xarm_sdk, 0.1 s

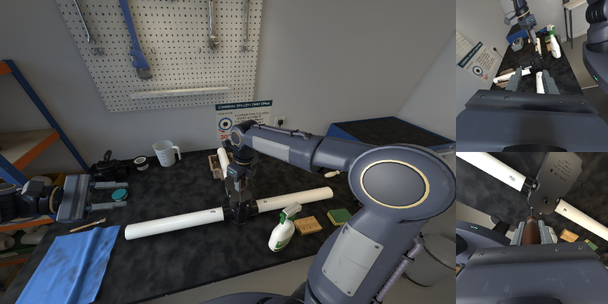R 433 -157 287, 1 0 -100, 54 -84 1, 27. L 404 210 374, 14 -94 -30, -88 3 -48, 42. Base. Camera 56 -18 744, 78 -18 -60, -23 -97 0
right.set_servo_cartesian([432.9, -157.0, 286.8, 179.7, -0.7, 32.4])
right.set_gripper_position(211)
left.set_servo_cartesian([403.8, 210.0, 373.9, -121.8, -55.4, -144.8])
left.set_gripper_position(326)
base.move(0.0, 0.0, 0.0)

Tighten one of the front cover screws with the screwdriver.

right.set_servo_cartesian([434.4, -157.5, 291.0, 180.1, -0.3, 44.4])
right.set_gripper_position(0)
left.set_servo_cartesian([404.5, 209.7, 373.9, -121.8, -55.4, -144.7])
